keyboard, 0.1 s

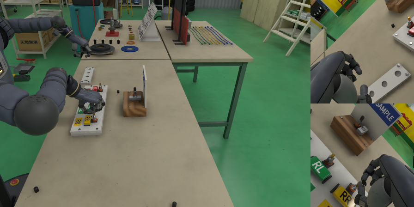R -235 553 807, 5 100 3, 92 -6 40, 3, tips 18 33 106, 18 58 108, 7 45 62, -10 42 56, -22 42 51. L -400 498 1286, 5 100 0, -100 5 2, 14, tips 17 -27 106, 18 -67 108, 7 -44 74, -10 -40 66, -21 -39 60. Base. Camera 621, 2 52 85, 100 -3 0

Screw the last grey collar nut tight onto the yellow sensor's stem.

R> f4 x3 L> x1
